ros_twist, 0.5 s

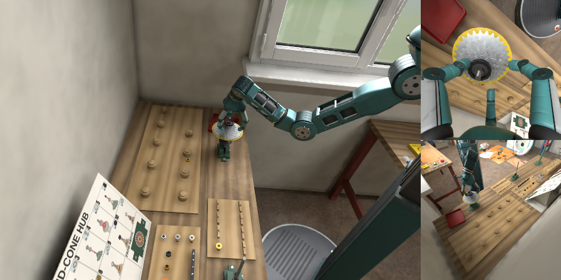R 571 119 194, 1 0 -100, -71 70 -1, 78, tips 0 -51 153, 39 23 153, -39 23 152. Base. Camera 76 927 914, 44 -61 -66, -74 -66 11

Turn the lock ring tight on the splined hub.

twist: {linear: {x: -0.064, y: -0.009, z: 0.000}, angular: {x: 0.00, y: -0.01, z: 0.00}}
gripper: {position: 0.071}
thumb: {thumb_x: 0.000, thumb_y: 0.011, thumb_z: 0.000}
index: {index_x: 0.000, index_y: 0.000, index_z: 0.000}
middle: {middle_x: 0.000, middle_y: 0.000, middle_z: 0.000}
cmd_vel: {linear: {x: 0.000, y: 0.000}, angular: {z: 0.000}}
